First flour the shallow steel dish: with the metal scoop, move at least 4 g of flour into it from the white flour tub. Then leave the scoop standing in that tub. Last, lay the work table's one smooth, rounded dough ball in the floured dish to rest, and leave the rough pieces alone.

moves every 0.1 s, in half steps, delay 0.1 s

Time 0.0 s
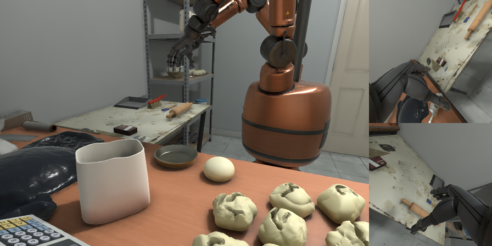C517 R501516564500600500418500557080t513490603i518589604m503590605r489590602e591435559 L497510471499600500582500443081t513510603i518411604m503411605r489410602e579420455

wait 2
Li501500500r500509501
Lm501500500r500536496
Li502500500m502500500r502554473
Lr502546457
Lr502524461
hold
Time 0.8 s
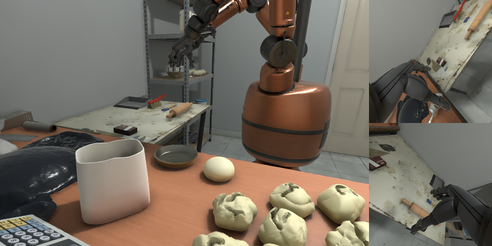C517 R501516564500600500418500557080t513490603i518589604m503590605r489590602e591435559 L497510471499600500582500443081t513510603i519411604m505411605r491462580e579420455

Lr500501493
Lr500500496
L497504497501498499500r500499496
L490510491
L478520480506494497500
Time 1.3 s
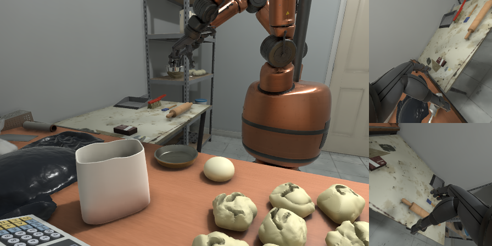C517 R501516564500600500418500557080t513490603i518589604m503590605r489590602e591435559 L497510471499600500582500443081t513511603i520411604m505411605r491467558e578420454

L465532468508488494500
L453546457511484491500
L442556447515482489500
L437560442515480489500
L435564441515478489500
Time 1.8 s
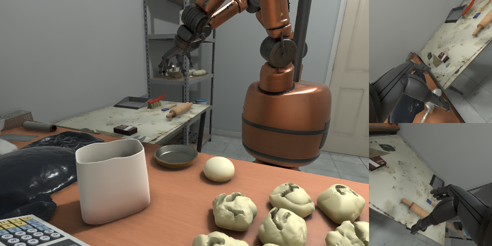C517 R501516564500600500418500557080t513490603i518589604m503590605r489590602e591435559 L487520462506599509588499453081t513511603i520411604m505411605r491466556e562426454

L434562442515478489500
L435562441515480489500
L437562442515480489500
L437564442516478488500
L437564442515478489500
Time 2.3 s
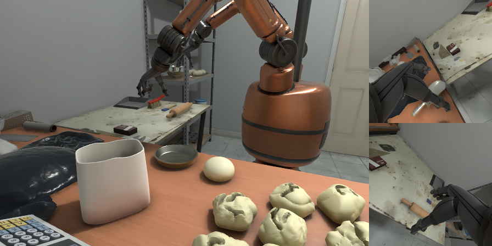C517 R501516564500600500418500557080t513490603i518589604m503590605r489590602e591435559 L471535448513596523595495468081t513511603i520411604m505411605r491466556e539444450

L441566443514480491500
L444568446514482491500
L448572450511482491500
L454572458510484493500
L463564466508488494500
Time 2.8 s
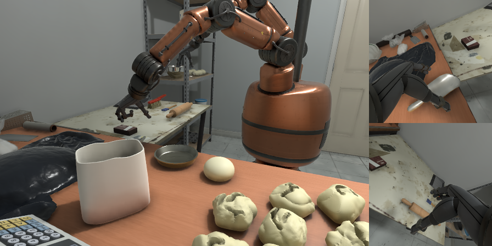C517 R500516564500600500418500557080t513490603i518589604m503590605r489590602e591435559 L454555433518590540598487486081t513511603i520411604m505411605r491466556e525473443

L473550473506492497500
L482532484503494500500
L490514493501496501500
L497504497
hold
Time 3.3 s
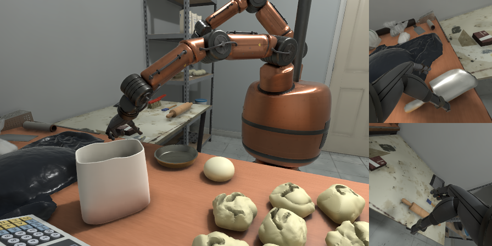C517 R500516564500600500418500557080t513490603i518589604m503590605r489590602e591435559 L447567427518587546598484492081t513511603i520411604m505411605r491466556e523495439

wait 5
L500498500
hold
hold
L501500501
L501506501
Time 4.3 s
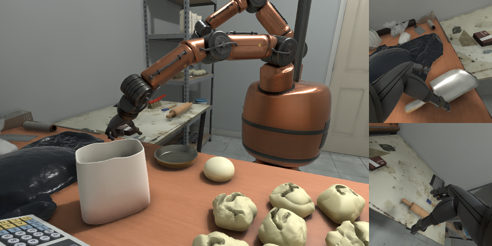C517 R500516564500600500418500557080t513490603i518589604m503590605r489590602e591435559 L447567427517587546598484493081t513511603i520411604m505411605r491466556e523495439

L503512503
L506524503501502501500
L506532503
L506536500
L506532500
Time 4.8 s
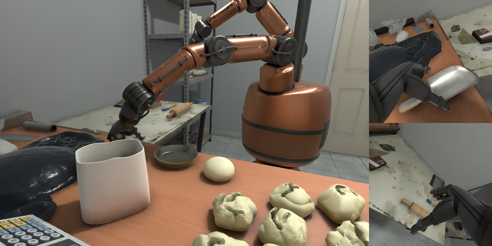C517 R500516564500600500418500557080t513490603i518589604m503590605r489590602e591435559 L448573428517587546598485492081t513511603i520411604m505411605r491466556e523499439

L506522500499500501500
L504514501t500495501i500506501m500505500
L503508500i500508501
Lt500496501m500505500
L500502500t500494500i500505500m500505500
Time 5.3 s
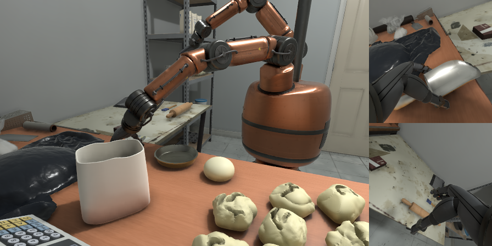C517 R501516564500600500418500557080t513490603i518589604m503590605r489590602e591435559 L449578428517587546599485492079t513507604i520416605m505414605r491466556e524502439

L500500500t500494500i500505500m500505500
Li500505500m500505500
Lt500502500i501500500m500505500
Li500499500m500505500
Lm500505500
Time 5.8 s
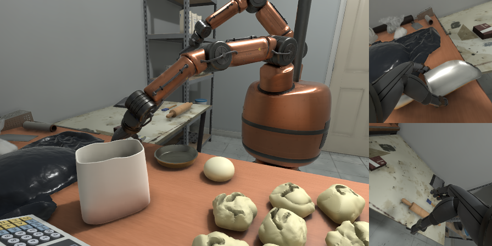C517 R500516564500600500418500557080t513490603i518589604m503590605r489590602e591435559 L449578428517587546599485492069t513503604i520421605m505422605r491466556e524503439

Lm500505500
Lm500505500
Lm500505500
Lt500491502i500504501m500503500r500500499
Lt500481502i500509501m500506499r500500498
Lt500474501i499512501m500509499r500500497
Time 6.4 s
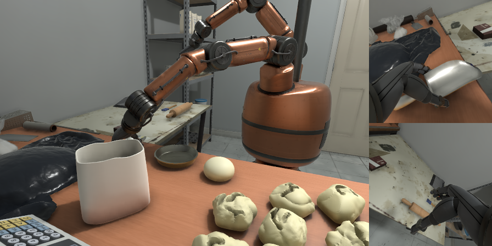C517 R500516564500600500418500557080t513490603i518589604m503590605r489590602e591435559 L449578428517587546599485492068t513505604i520421605m505427605r491466555e524503439

L500498500t500477500m500511498
L500488500i499512500m500512498r500500498
L501476499t501481500r500500498
L503454494497500500500r500500498
L505436486493498499500
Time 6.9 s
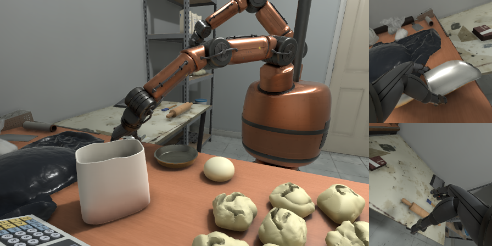C517 R500516564500600500418500557080t513490603i518589604m503590605r489590602e591435559 L449575427517587545599485492062t512499605i520423605m505427605r491466552e524500439

L508426461486494498500r500499498
L514426440479492497500
L519428426471490496500
L519428420469488496500r500499498
L518428421466486496500
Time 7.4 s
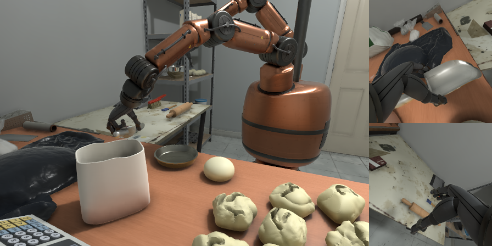C517 R500516564500600500418500557080t513490603i518589604m503590605r489590602e591435559 L452556413516594530598482502062t512499605i520423605m505427605r491465549e525481439

L516428423466486496500
L518428421466488496500
L516430423466488496500t502481500r500499499e504468517
L517430426466486496500
L514432429466486496500
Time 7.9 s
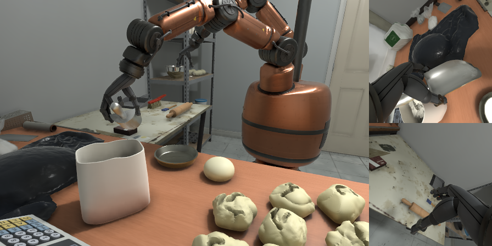C517 R500516564500600500418500557080t513490603i518589604m503590605r489590602e591435559 L457537391518598502596482520062t513499605i520423605m505427605r491464547e527468442

L514434429466488496500
L514436431466488496500
L513438433466486496500
L511442434466486496500
L510450436466486496500
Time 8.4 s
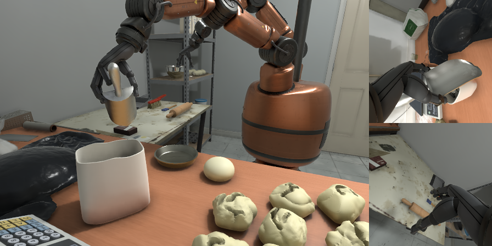C517 R500516564500600500418500557080t513490603i518589604m503590605r489590602e591435559 L461522373522595476593487535061t513499605i520423605m505427605r491464547e527465444

L510458439466486496500
L509474443466486496500
L506488449464488494500
L505500456466488496500
L505508462470488497500
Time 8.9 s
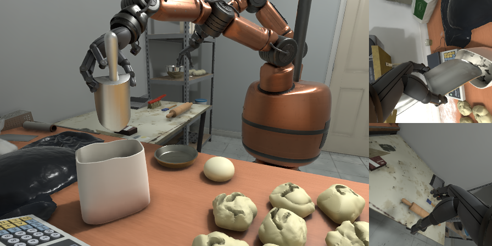C517 R501516564500600500418500557080t513490603i518589604m503590605r489590602e591435559 L463512357530582452587497549061t513499605i520423605m505427605r491464547e525471444

L503508473479492497500
L502506483486496498500
Lt500482500
L501500499497498500500
hold
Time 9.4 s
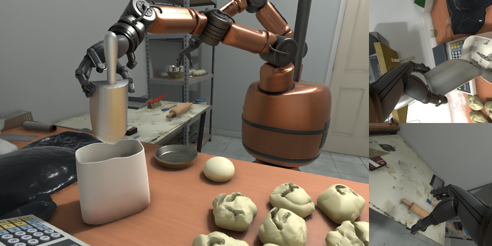C517 R500516564500600500418500557080t513490603i518589604m503590605r489590602e591435559 L464514350535572440584504554061t513499605i520423605m505427605r491464547e523478445

L501500501500500500500
hold
hold
L500508500
L501522499
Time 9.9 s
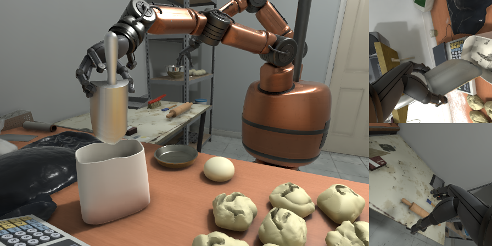C517 R500516564500600500418500557080t513490603i518589604m503590605r489590602e591435559 L464514350536572440584504555061t513499605i520423605m505427605r491464547e522478445

L503546497499500499500t499481500
L501564499
L500570500500498497500
L499566501498498496500
L493558505
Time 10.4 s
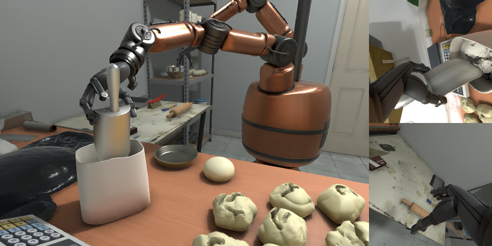C517 R500516564500600500418500557080t513490603i518589604m503590605r489590602e591435559 L463529350537571440583503555061t512499605i520423605m505427605r491464547e521485445

L488548508
L489538509506500505500
L492530506512500511500
L496518504518500516500
L497510503522502520500t502482501
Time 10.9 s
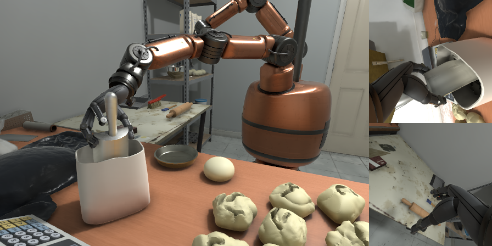C517 R500516564500600500418500557080t513490603i518589604m503590605r489590602e591435559 L461540351534575443583504556061t511499604i520424605m505427605r491464547e521494443

L497504503525502520500
L497504503525500520500t504481501
L497506503524500522500
L499508501524500522500
L500504503525500520500
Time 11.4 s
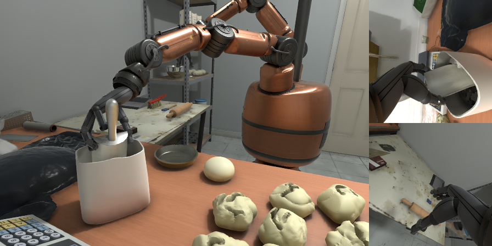C517 R501516564500600500418500557080t513490603i518589604m503590605r489590602e591435559 L460542352518590461582508556062t511500605i520424605m505428605r491464547e524488438

L500500500525500520500
L506496497522500520500
L512488492521500519500e519482479
L518478489519500518500e523476478
L518468489518500516500
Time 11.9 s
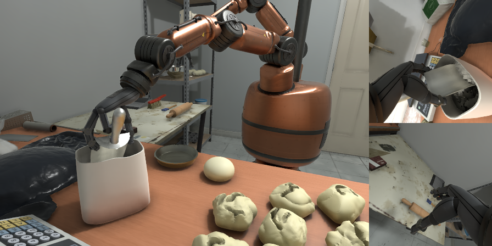C517 R501516564500600500418500557080t513490603i518589604m503590605r489590602e591435559 L461542352503598479581510558062t512500605i520424605m505428605r491464547e530483431

L518458492513500512500
L517452494
L511446488500500500500
L505442483497500497500
L502440486496500496500
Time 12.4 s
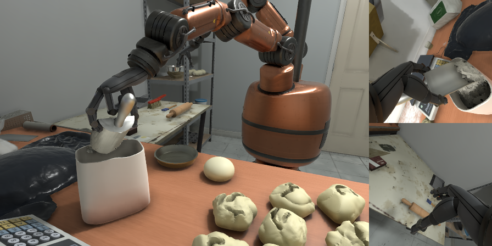C517 R500516564500600500418500557080t513490603i518589604m503590605r489590602e591435559 L464532350495599487580511559062t513500605i520424605m505428605r491464547e534476427

L502440491494500495500
L503448497
L503464500497500497500
L503482500
hold
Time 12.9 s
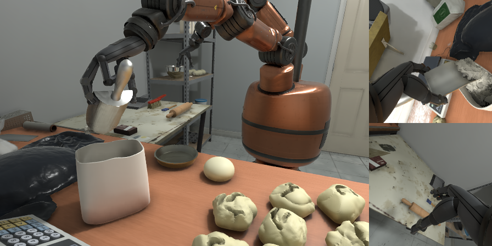C517 R500516564500600500418500557080t513490603i518589604m503590605r489590602e591435559 L465518348499599483581510558062t513500605i520424605m505428605r491464547e536475426

L500498500
hold
hold
hold
hold
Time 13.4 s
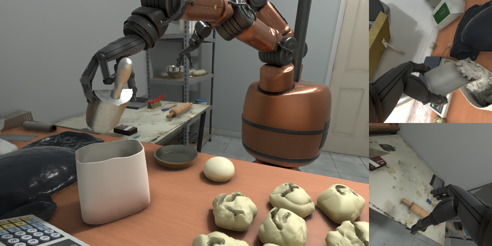C517 R500516564500600500418500557080t513490603i518589604m503590605r489590602e591435559 L465518348499599483581510558062t513500605i520424605m505428605r491464547e536475426

hold
hold
hold
hold
hold
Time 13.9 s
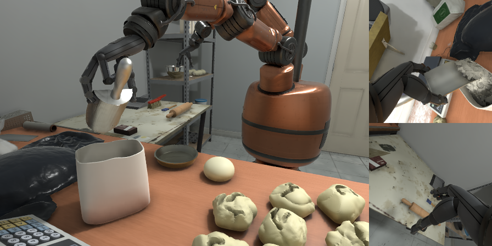C517 R500516564500600500418500557080t513490603i518589604m503590605r489590602e591435559 L465518348499599483581510558062t513500605i520424605m505428605r491464547e536475426

L507498507
L515498519
L529498540499502499500
L544500556497502497500t500481501m500510499
L555502567498502496500
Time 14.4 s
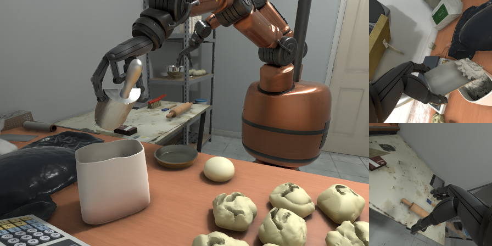C517 R500516564500600500418500557080t513490603i518589604m503590605r489590602e591435559 L469518353499598483581511558062t513500605i520424605m505428605r491464547e536465432

L561508572500500494500
L563516577500500494500
L560522574497502494500
L557530568497502494500
L554538563500502494500
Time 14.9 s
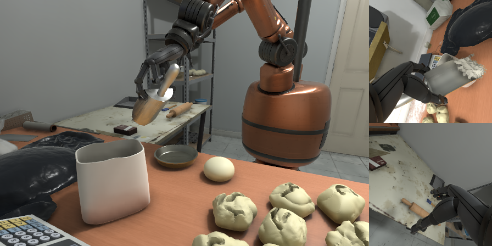C517 R500516564500600500418500557080t513490603i518589604m503590605r489590602e591435559 L485522372502598480582509557062t513500605i520424605m505428606r491464547e546441444

L549548559501502496500
L548552555500502494500
L546552553
L542550552498500496500
L540548551498502496500
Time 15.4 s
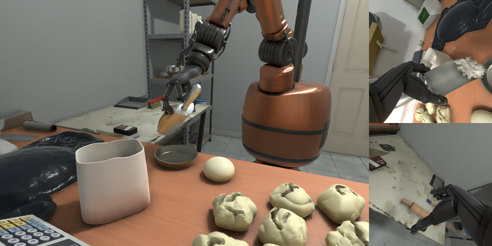C517 R500516564500600500418500557080t513490603i518589604m503590605r489590602e591435559 L498535387506598479583507555062t513500605i520424605m505428606r491464547e556435442

L533544547
L526532534500502497500
L518520522
L509508511
L503502503
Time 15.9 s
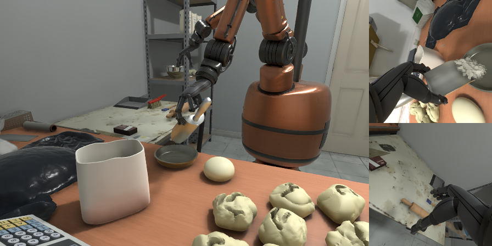C517 R500516564500600500418500557080t513490603i518589604m503590605r489590602e591435559 L505544396508597478584505554062t513500605i520424605m505428606r491464547e557435440

Le505502494
hold
hold
hold
L496496504493500496500
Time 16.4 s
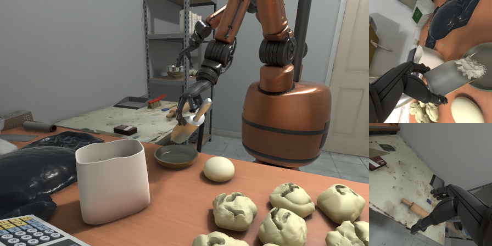C517 R501516564500600500418500557080t513490603i518589604m503590605r489590602e591435559 L505544396508597478584505554062t513500605i520424605m505428606r491464547e558436439

L492492512487500491500
L488490519478500485500
L484490523474500481500
L483492528471500479500
L483492528471500479500
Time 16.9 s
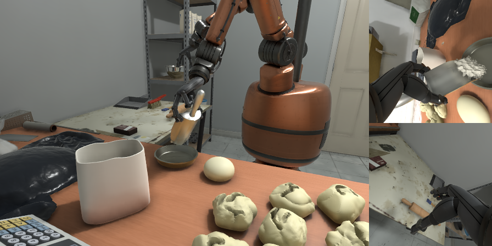C517 R501516564500600500418500557080t513490603i518589604m503590605r489590602e591435559 L502542400519591462584504553062t513500605i520424605m505428606r491464547e553436444

L483494528471500479500
L480498528471500479500
L480502528471500479500
L480504528471500479500
L479506529471500479500
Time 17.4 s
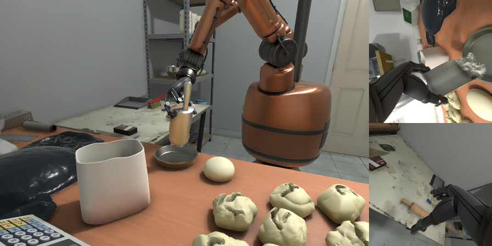C517 R500516564500600500418500557080t513490603i518589604m503590605r489590602e591435559 L497541406536572440585502553062t513500605i520424605m505428606r491464547e543440450

L481508529472500480500
L481512529472500480500
L481514526471502479500
L481516526471502479500
L481518526471500479500
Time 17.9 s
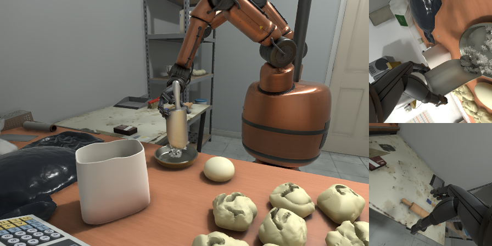C517 R500516564500600500418500557080t513490603i518589604m503590605r489590602e591435559 L493543413546548426585500552062t513500605i520424605m505428606r491464547e530452458

L483522525471500479500t499481500
L484524523471500479500
L485526522472500480500
L487526520472500480500
L491522516477502484500
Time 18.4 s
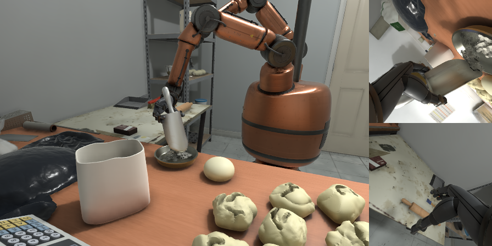C517 R500516564500600500418500557080t513490603i518589604m503590605r489590602e591435559 L488549419553514416585497553061t512499605i520424605m505427606r491464547e518469468

L493518510483502489500
L497508506491500495500
L500502503497500497500t501482501i500511501
hold
hold
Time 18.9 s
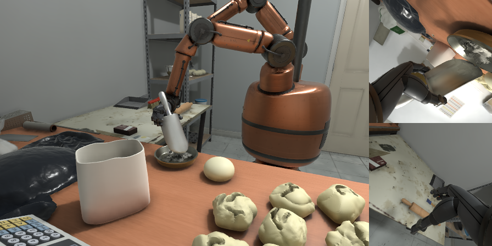C517 R500516564500600500418500557080t513490603i518589604m503590605r489590602e591435559 L486552422553501415585497553061t512499605i520423606m505427606r491464547e515479473

hold
hold
hold
hold
Lt502482501i499511500m499510498
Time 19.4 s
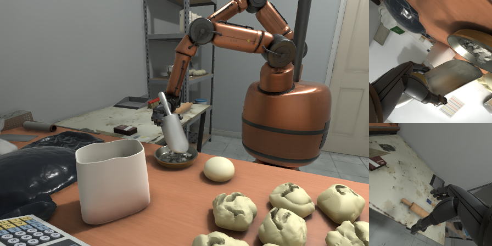C517 R500516564500600500418500557080t513490603i518589604m503590605r489590602e591435559 L486552422553501415585497553062t512500605i521423606m506427606r491464547e515479473

hold
hold
hold
hold
hold
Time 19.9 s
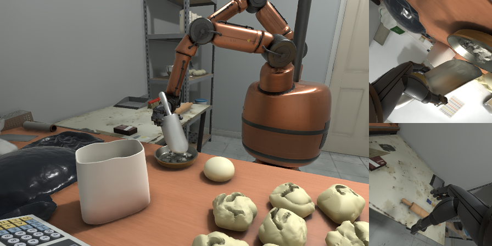C517 R500516564500600500418500557080t513490603i518589604m503590605r489590602e591435559 L486552422553501415585497553062t513500605i520424606m505428605r491464547e515479472

hold
hold
L498490493503502500500
L497478486507506501500
L495460473511512502500e519444471
